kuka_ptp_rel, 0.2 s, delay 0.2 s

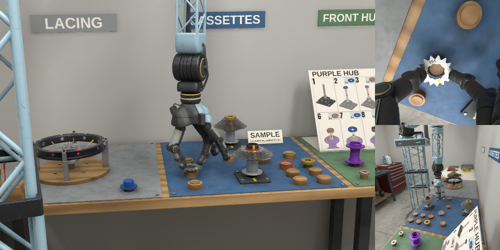R joints -46 75 0 109 -2 -4 35, 412 359 50, 0 0 -100, 98 22 0, 39, tips 0 -32 175, 30 106 171, 0 30 177, -30 106 170. Torso joints 927. Base. Camera -48 -920 489, 32 92 -24, 94 -33 -2

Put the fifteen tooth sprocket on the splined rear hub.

PTP_REL {A1 3.00, A2 -3.68, A3 0.00, A4 1.66, A5 1.97, A6 1.86, A7 1.64}
GRIP(23.7)
SET_thumb({thumb_x 0.0, thumb_y 1.1, thumb_z 0.0})
SET_index({index_x 0.0, index_y -3.4, index_z 0.9})
SET_middle({middle_x 0.0, middle_y -1.0, middle_z 0.2})
SET_ring({ring_x 0.0, ring_y -3.0, ring_z 1.3})
